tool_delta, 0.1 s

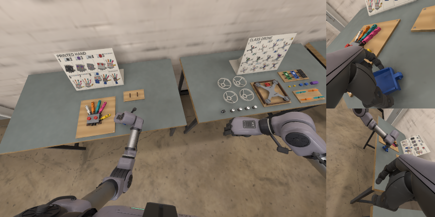R 330 545 96, 0 100 0, -98 0 20, 13, tips 15 27 124, 22 67 126, 5 44 74, -11 40 66, -27 38 59. L -302 819 256, 0 100 0, 92 0 -39, 42, tips 15 -7 124, 24 -84 126, 5 -44 74, -11 -40 66, -27 -38 59. Base. Camera 843, 0 92 39, 100 0 0

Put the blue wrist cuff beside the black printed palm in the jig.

R500500500500500500501t500500500i500500500m500500500r500500500l500500500 L501500502500500500496t500498500i500505500m500500500r500500500l500500499 B500500500
